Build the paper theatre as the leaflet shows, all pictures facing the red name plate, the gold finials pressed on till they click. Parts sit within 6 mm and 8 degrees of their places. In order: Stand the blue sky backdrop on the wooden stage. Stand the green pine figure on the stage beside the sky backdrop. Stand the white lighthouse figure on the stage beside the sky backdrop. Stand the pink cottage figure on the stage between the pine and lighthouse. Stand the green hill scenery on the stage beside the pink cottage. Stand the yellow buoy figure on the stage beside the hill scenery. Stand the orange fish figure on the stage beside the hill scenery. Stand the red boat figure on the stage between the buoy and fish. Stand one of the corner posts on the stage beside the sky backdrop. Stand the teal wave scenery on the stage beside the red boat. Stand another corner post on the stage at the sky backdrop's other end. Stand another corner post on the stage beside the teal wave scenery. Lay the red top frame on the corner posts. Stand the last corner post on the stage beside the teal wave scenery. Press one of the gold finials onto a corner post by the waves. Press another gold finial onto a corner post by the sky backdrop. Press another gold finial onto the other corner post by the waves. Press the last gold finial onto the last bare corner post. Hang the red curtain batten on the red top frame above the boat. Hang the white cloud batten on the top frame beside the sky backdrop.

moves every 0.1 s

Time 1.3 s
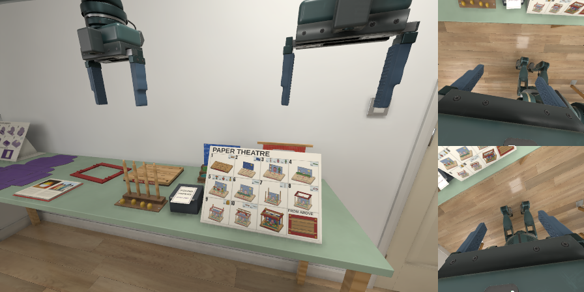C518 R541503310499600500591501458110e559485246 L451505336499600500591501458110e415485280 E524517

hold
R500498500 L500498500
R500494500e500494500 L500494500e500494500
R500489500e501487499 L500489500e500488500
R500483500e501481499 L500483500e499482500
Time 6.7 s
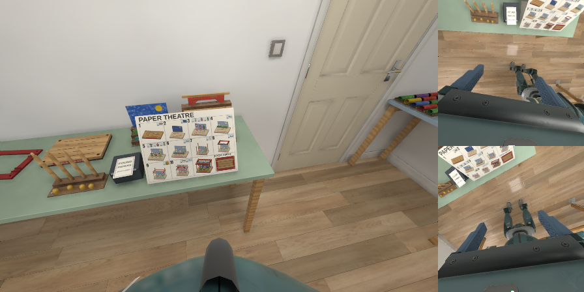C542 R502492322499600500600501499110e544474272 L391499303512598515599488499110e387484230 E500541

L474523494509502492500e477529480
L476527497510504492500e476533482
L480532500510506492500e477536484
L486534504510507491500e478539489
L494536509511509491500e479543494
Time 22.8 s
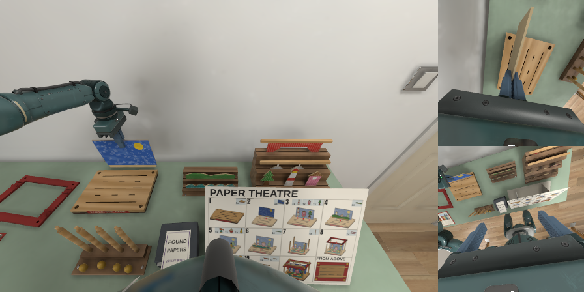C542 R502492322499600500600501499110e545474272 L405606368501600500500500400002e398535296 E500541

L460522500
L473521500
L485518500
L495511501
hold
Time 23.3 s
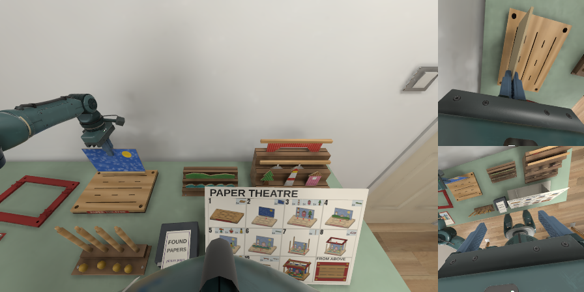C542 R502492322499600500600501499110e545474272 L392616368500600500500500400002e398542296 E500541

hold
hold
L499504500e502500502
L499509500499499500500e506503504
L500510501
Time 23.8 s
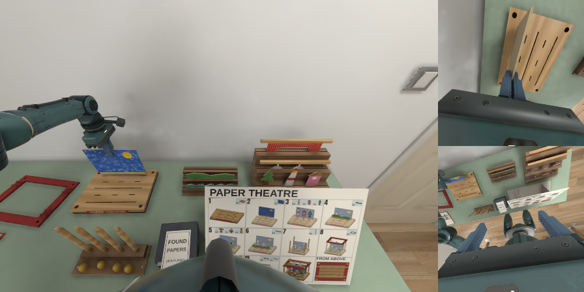C542 R502492322499600500600501499110e545474272 L392618368500600500501500400002e399543297 E500541

L501508501
L500506500
L500503500
L500501501
L500501501500499500500
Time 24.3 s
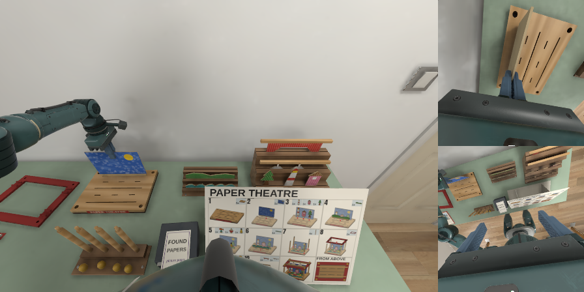C542 R502492322499600500600501499110e545474272 L392620368500600499501499400002e401545297 E500541

L500501498
L500501495
hold
L499501498500501500500
L500500502
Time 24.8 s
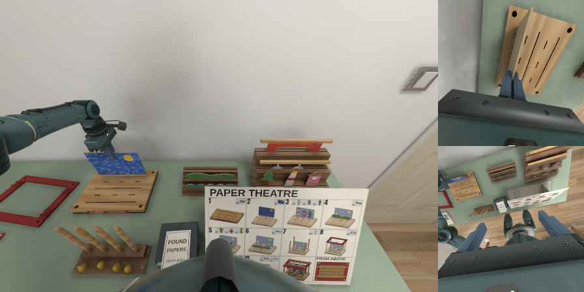C542 R502492322499600500600501499110e545474272 L392621368500600500502500400002e399544296 E500541

L500500504
L501500505
hold
L500501499
L500501495
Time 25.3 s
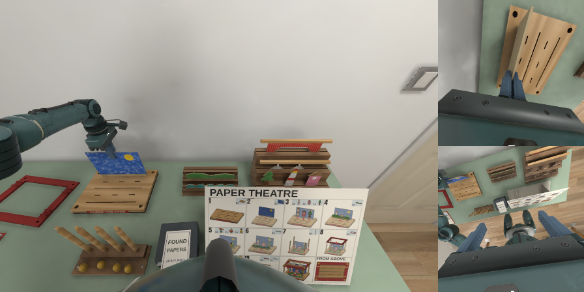C542 R502492322499600500600501499110e545474272 L392621368500600499501499400002e401545298 E500541

L501501496
L501501499
L499501501
L497502501
L499502501
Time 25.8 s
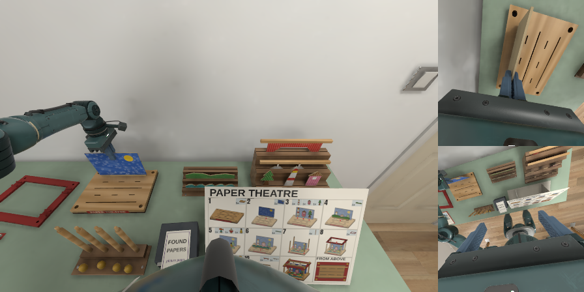C542 R502492322499600500600501499110e545474272 L392622368500600500501500400002e400545297 E500541

hold
L501501500
hold
hold
hold
L500501500
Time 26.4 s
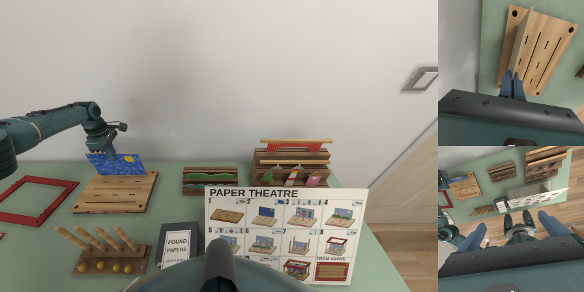C542 R502492322499600500600501499110e545474272 L392622368500600500501500400002e400546297 E500541

L500504500
L500505500
L500505501
hold
L500501500500500500514
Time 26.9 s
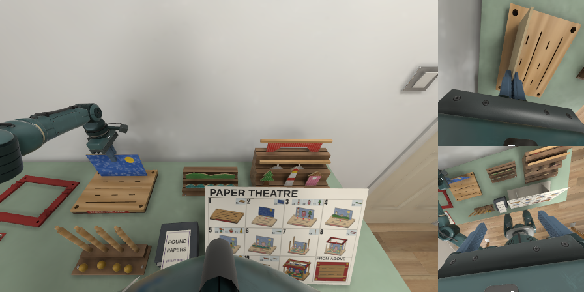C542 R502492322499600500600501499110e545474272 L392624368500600500501500400002e401547298 E500541

hold
hold
hold
L501498500
L500489500
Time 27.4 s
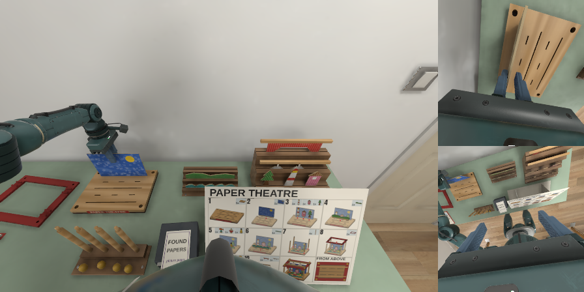C542 R502492322499600500600501499110e545474272 L392624368500600500501500400016e401547297 E500541

L501476500500500500504
L507464499e489476494
L517461497e488473493
L532472493e491477494
L546487491e495485496
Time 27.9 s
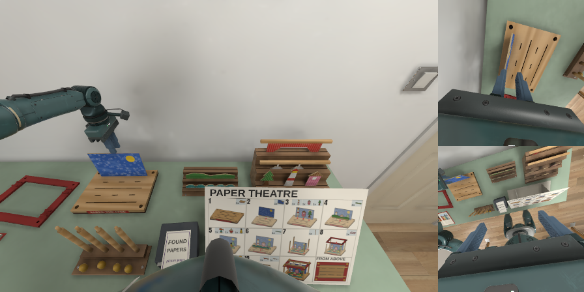C542 R502492322499600500600501499110e545474272 L402609366500600500501500400020e396536295 E500541

L553496489e500489500
L555497489
L555497489
L555498489
L555497490e515494510
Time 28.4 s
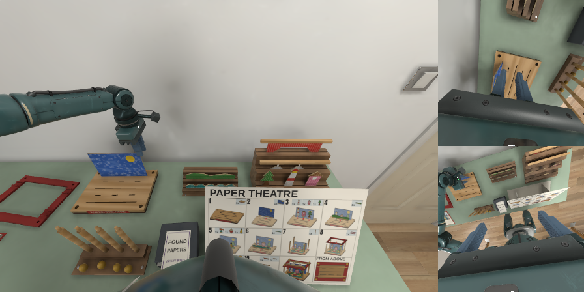C542 R502492322499600500600501499110e545474272 L430607361500600500501500400020e398533296 E500541

L555497490e518492511
L554497490500501500500e521492512
L554497489
L555497489
L555497489
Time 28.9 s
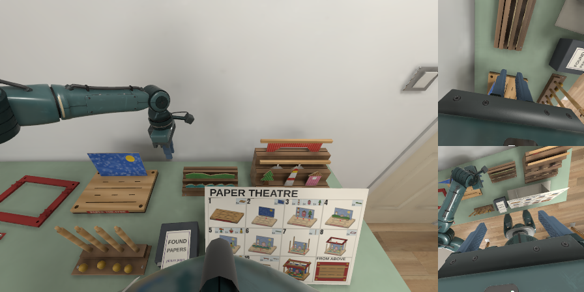C542 R502492322499600500600501499110e545474272 L459605355500600500501500400020e409529302 E500541

L555498489e530496512
L554497489
L554497490
L554497490
L555497489e540499508
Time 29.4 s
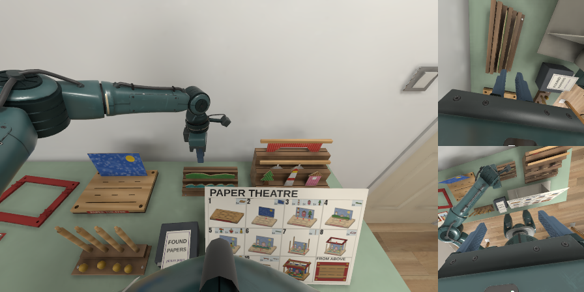C542 R502492322499600500600501499110e545474272 L487604349500600499501499400020e427529308 E500541

L555497489e541500506
L555497489500501500500e543502504
L554497490e544501501
L550498490
L546498491
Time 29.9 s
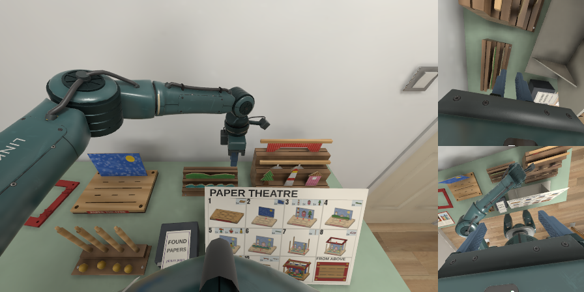C542 R502492322499600500600501499110e545474272 L514602344500600499500499400020e449529309 E500541

L536498492
L525498495
L512499498
hold
hold
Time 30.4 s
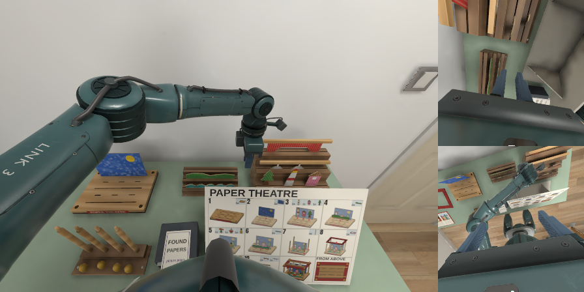C542 R502492322499600500600501499110e545474272 L523602342500600499500499400020e459531307 E500541

L500500500
hold
B500498500
B500492500
B499484501
B499477501
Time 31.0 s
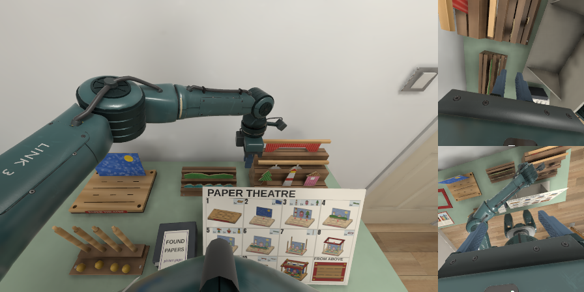C542 R502492322500600500600500499110e545474272 L524602342500600499500499400020e460531307 E500541

B499471501
B499468501
B499468502
B499470502
B499474501
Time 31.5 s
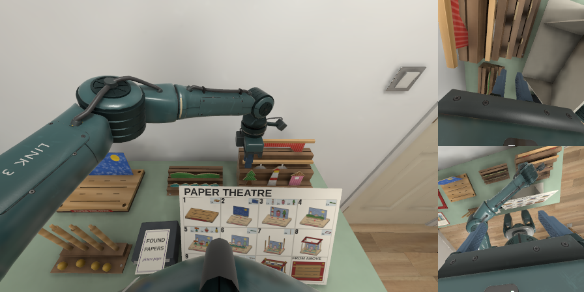C542 R502492322499600500600501499110e545474272 L523602342500600499500499400020e459531307 E500541

B499481500
B500489500
hold
hold
hold
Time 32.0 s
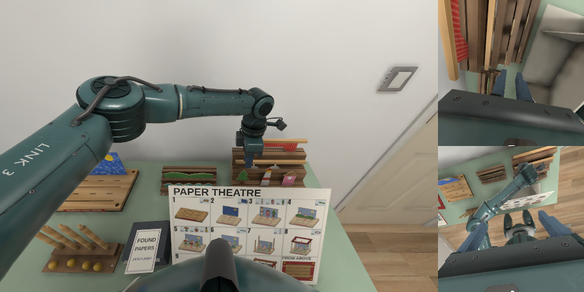C542 R502492322499600500600501499110e545474272 L523602342500600499500499400020e459531307 E500541

hold
hold
hold
hold
L499509504
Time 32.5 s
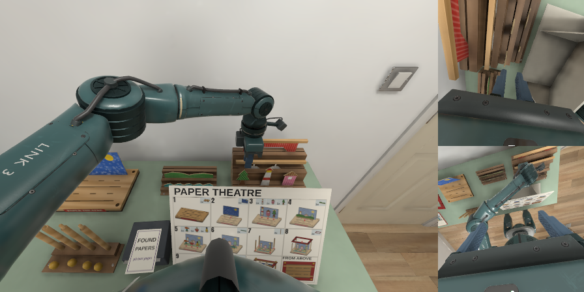C542 R502492322499600500600501499110e545474272 L523602342500600499500499400020e459531307 E500541

L499518509
L499525512
L499525511
L499523507
L500519503
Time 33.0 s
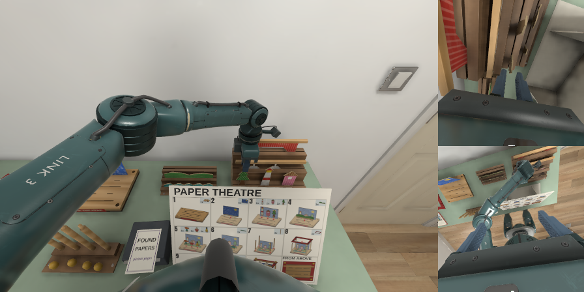C542 R502492322499600500600501499110e545474272 L523613347500600499500499400020e463539307 E500541

L500517501
L500516501
L500515500
L500513500
L500509500
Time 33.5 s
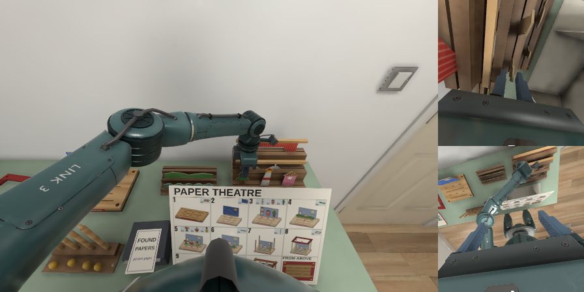C542 R502492322499600500600501499110e545474272 L523621347500600499500499400020e464545306 E500541

hold
hold
L500499500500500499480
hold
hold
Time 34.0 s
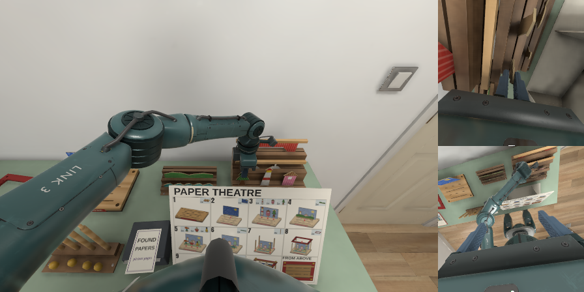C542 R502492322499600500600501499110e545474272 L523622347501600500499500400007e464545306 E500541

L500500500
hold
hold
L500488500e499488501
L497476500
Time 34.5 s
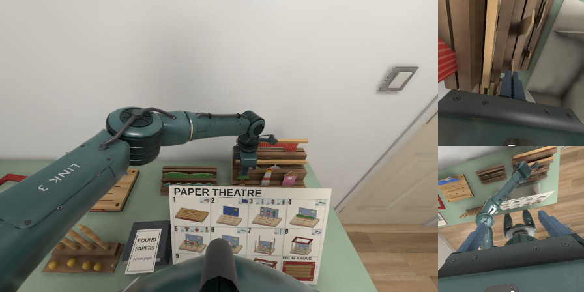C542 R502492322499600500600501499110e545474272 L523619347501600500500500400002e464544306 E500541

L483471502
L467476504
L453486506
L446495506e451490504
L443500505e450491500
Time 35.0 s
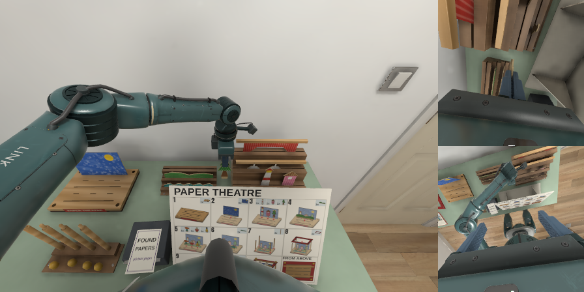C542 R502492322499600500600501499110e545474272 L502611349501600500500500400002e445535309 E500541

L443500506e453492497
L443501506e454496494
L443500506e456498492
L443500506e459497490
L443500506e463497489
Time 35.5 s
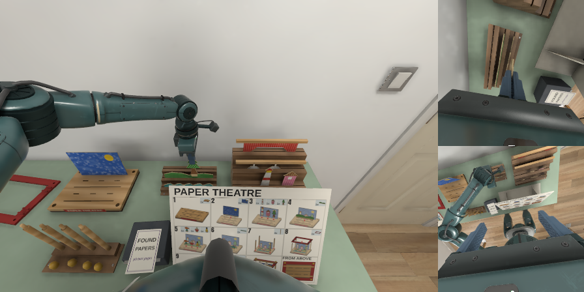C542 R502492322499600500600501499110e545474272 L473611353501600500500500400002e421533307 E500541

L443501506e464499487
L443501506e465501485
L443500506e469499485
L444500506500499501500
L443500506
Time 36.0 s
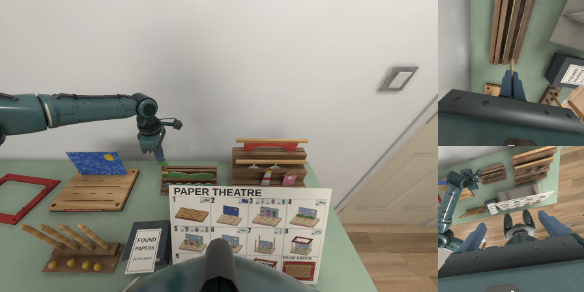C542 R502492322499600500600501499110e545474272 L443611356501600500500500400002e404532299 E500541

L443500506
L443500506
L444501506e482502486
L444504506e486503489
L444506506e489505491
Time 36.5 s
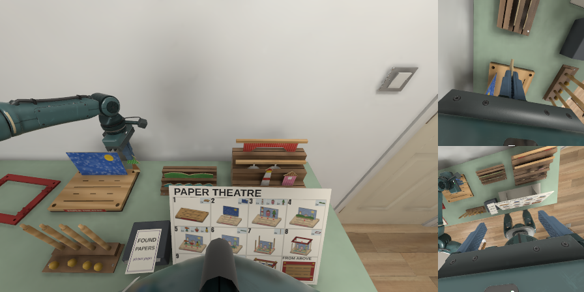C542 R502492322499600500600501499110e545474272 L414612359501600499500499400002e393534292 E500541

L446512506e492511493
L447518506e497514497
L452522505500499500500e501517501
L458523505e505517503
L472522503
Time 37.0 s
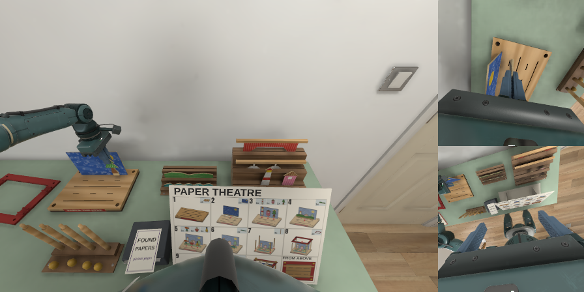C542 R502492322499600500600501499110e545474272 L389622361501600499501499400002e392541291 E500541

L485519502
L494511501
hold
hold
hold
L500505500
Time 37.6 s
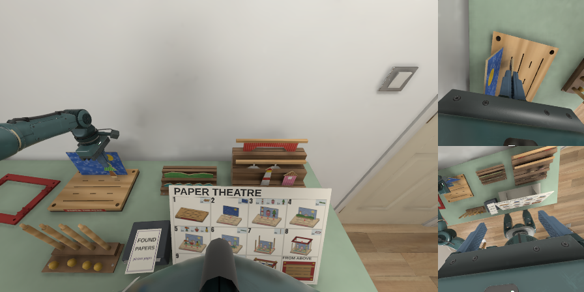C542 R502492322499600500600501499110e545474272 L386626362500600500501500400002e393545292 E500541

L501509500
L501510500
L500508501
L500506500
L500504500
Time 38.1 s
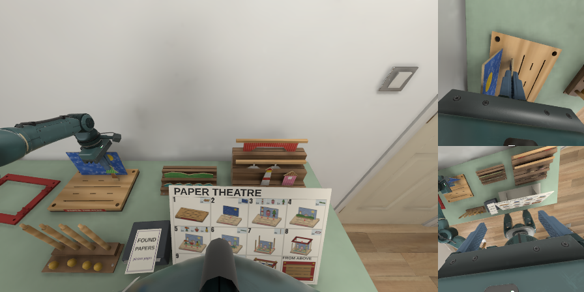C542 R502492322499600500600501499110e545474272 L386630362500600499501499400002e395548293 E500541

hold
L500501501
L501501499
L501501497
L500501496
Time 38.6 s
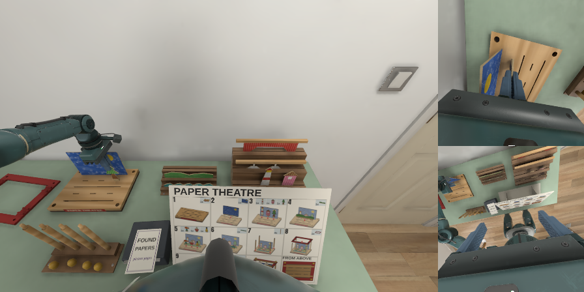C542 R502492322499600500600501499110e545474272 L387630361500600500501500400002e394548292 E500541

L499500499
L499500501
L500500504
L500500504
hold
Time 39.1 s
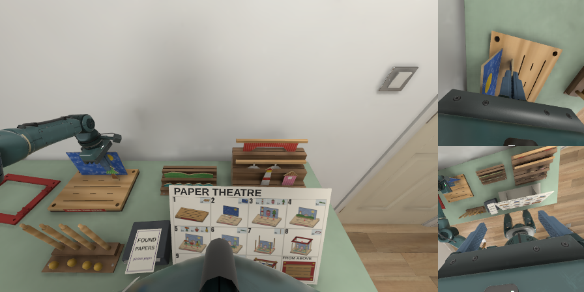C542 R502492322499600500600501499110e545474272 L386630362500600499501499400002e396549293 E500541

L501501499
L501501496
L501501497
L501501499
L499502501
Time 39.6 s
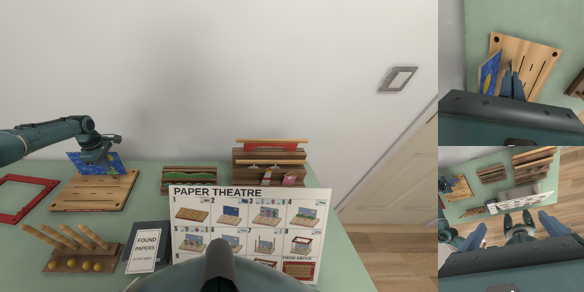C542 R502492322499600500600501499110e545474272 L387631361500600500501500400002e394548292 E500541

L497503501
L498503501
L500502500
L501501500
hold
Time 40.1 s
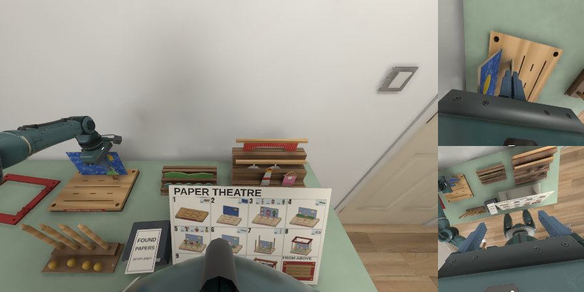C542 R502492322499600500600501499110e545474272 L386632361500600500501500400002e395549293 E500541

hold
L500502500
L500504500
L500505500
L500505500
hold
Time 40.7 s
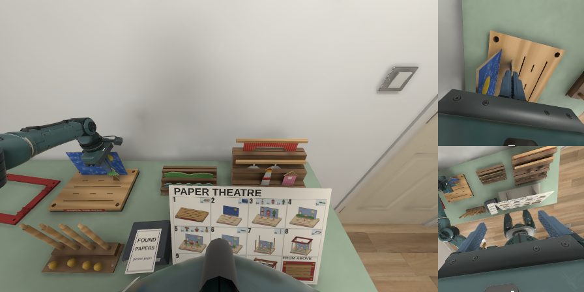C542 R502492322499600500600501499110e545474272 L386633361500600500501500400002e396550293 E500541

L500501500500500500514
hold
hold
hold
L500498500
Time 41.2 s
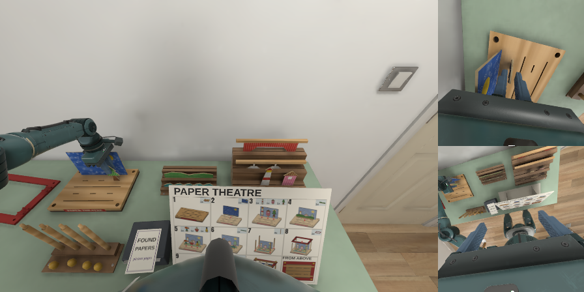C542 R502492322499600500600501499110e545474272 L386634362500600500501500400016e396550293 E500541

L500488500
L500475500500500500504
L501461500e488476493
L503453499e488470493
L516453498
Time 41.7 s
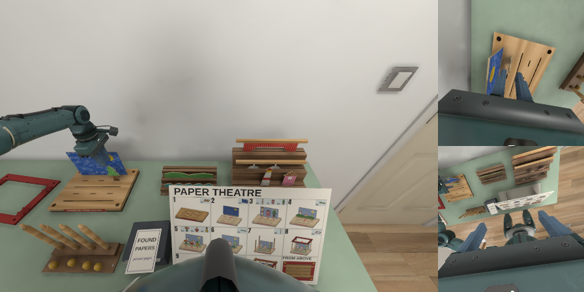C542 R502492322499600500600501499110e545474272 L387619362500600500501500400020e391542291 E500541

L530460497
L544475495
L552488494500501500500
L557495494e507491506
L557495494e510490508
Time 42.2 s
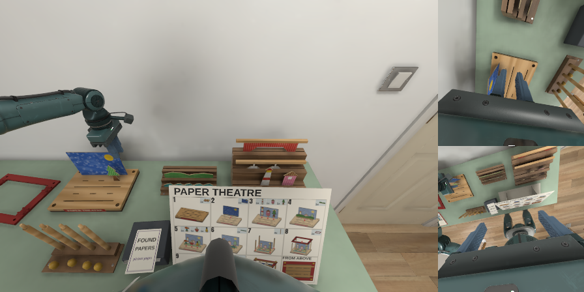C542 R502492322499600500600501499110e545474272 L409607359500600500500500400020e390533290 E500541

L557496494e513492510
L556496494e516495513
L556496494e519496515
L556496494e521495515
L556496493e524495516
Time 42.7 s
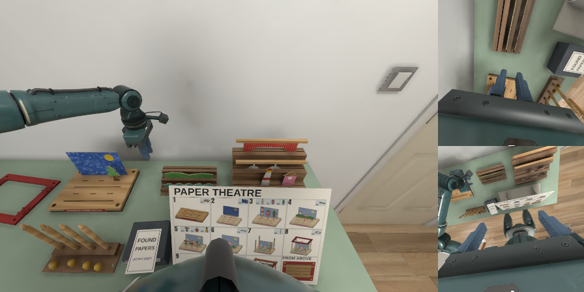C542 R502492322499600500600501499110e545474272 L439605356500600500500500400020e399530296 E500541

L556496493e526497516
L556496494e529497516
L556496494e532498516
L556496494e535496515
L556496493500501500500
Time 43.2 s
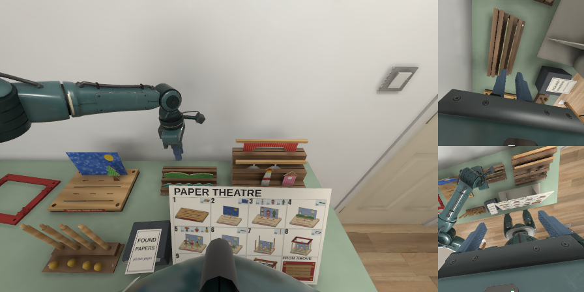C542 R502492322499600500600501499110e545474272 L468603352500600499500499400020e415528304 E500541

L556496494
L556496494
L557496493e542501508
L556496494e545501506
L556495494e547500503
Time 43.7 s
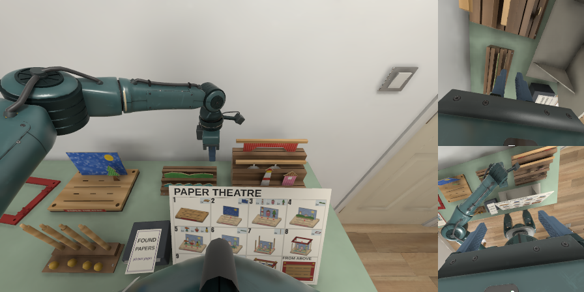C542 R502492322499600500600501499110e545474272 L497601349500600499500499400020e437528309 E500541

L555496494e547503500
L553496494e547504497
L548497494e545505495
L537498496
L525498497
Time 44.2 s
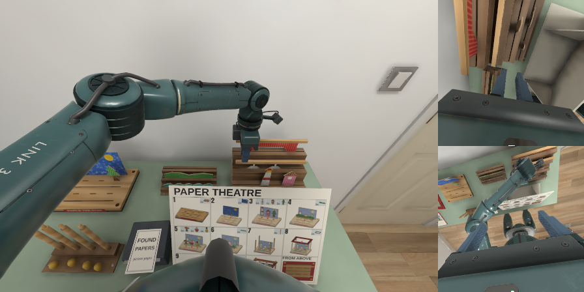C542 R502492322499600500600501499110e545474272 L522599346500600499499499400020e461531307 E500541

L513499499500501499500
hold
L500500500500500500500
hold
hold
B499496500
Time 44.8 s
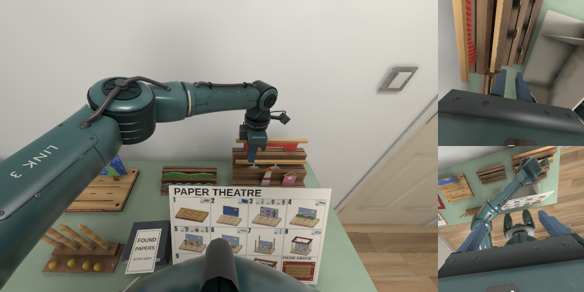C542 R502492322499600500600501499110e545474272 L526599346500600499499499400020e464531306 E500541

B498488500
B496479500
B495472500
B495469500
L500500500 B495470500
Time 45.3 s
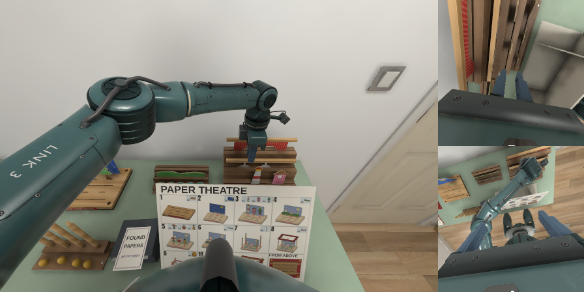C542 R502492322499600500600501499110e545474272 L526599346500600499499499400020e464531306 E500541

B496473500
B496479500
B498487500
hold
hold
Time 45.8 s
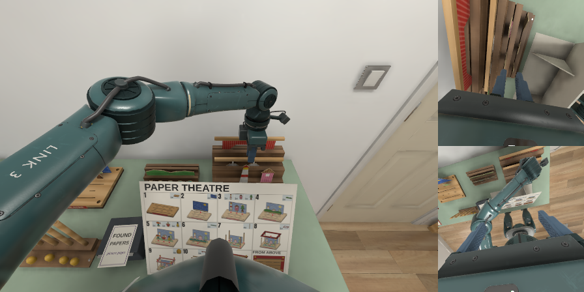C542 R502492322499600500600501499110e544474272 L526599346500600499499499400020e463531306 E500541

hold
hold
hold
hold
hold
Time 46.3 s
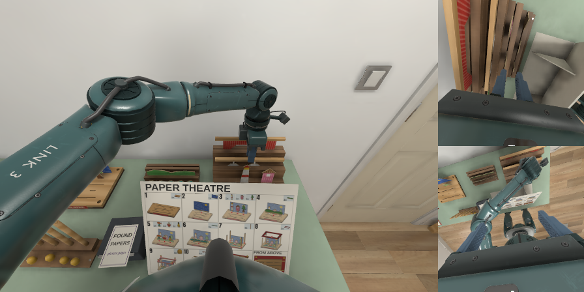C542 R502492322499600500600501499110e545474272 L526599346500600499499499400020e464531306 E500541

L499511505
L499523510
L499529512
L500528510
L500524505500499500500
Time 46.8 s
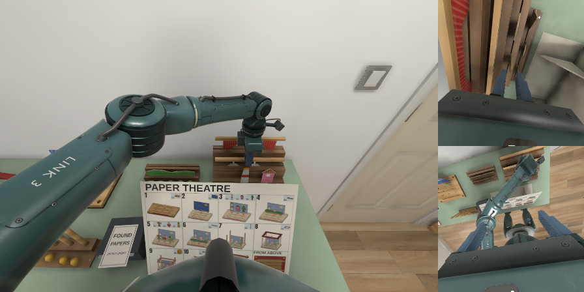C542 R502492322499600500600501499110e545474272 L525609350500600499499499400020e467539305 E500541

L500521501
L500518501
L500516501
L500510500
hold
